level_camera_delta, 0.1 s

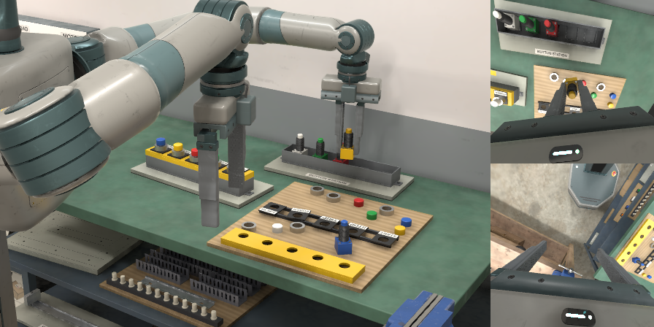R -33 509 1100, 0 100 0, 25 0 97, 128. L 235 687 1759, -1 100 -1, 96 1 -27, 28. Base. Camera 820, 0 38 92, 100 0 0

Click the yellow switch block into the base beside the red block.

R500500500 L528500565501518499472 B500500500
